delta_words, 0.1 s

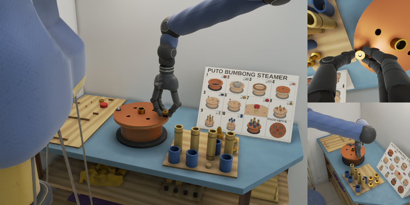R 55 561 1180, 1 100 -1, -81 1 59, 17, tips 0 -20 177, 15 20 178, -15 19 178. Base. Camera 696, 0 40 92, 100 0 0

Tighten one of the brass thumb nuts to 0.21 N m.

R left 1 near 2 cw 23 close 15t500513495i500488496m500492497 B500500500
